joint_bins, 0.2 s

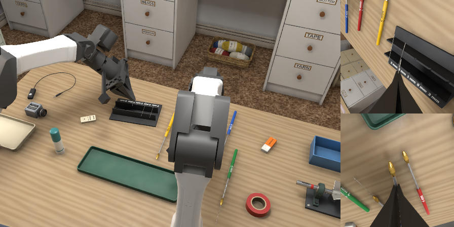R joints 3 10 109 48 93 23, 384 -274 848, 22 -4 -97, 34 94 4, 3. L joints 26 48 59 40 62 43, 509 -41 875, 22 -64 -74, -6 75 -66, 0. Camera -261 -332 1642, 68 15 -71, 23 -97 2

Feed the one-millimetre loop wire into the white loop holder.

134 133 103 151 126 154 0 131 86 194 82 156 154 0
